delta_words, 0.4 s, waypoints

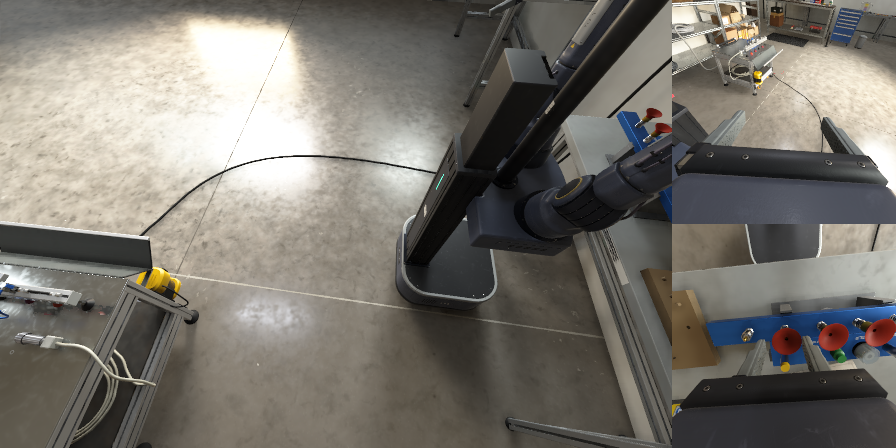R 982 587 475, 1 100 3, 14 -3 99, 52. L 488 439 1087, -89 41 -20, -22 0 98, 110. Base. Camera 735, 0 87 50, 100 0 0

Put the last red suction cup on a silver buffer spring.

R left 10 up 3 near 84 tipnear 1 open 5 L right 0 B500500500
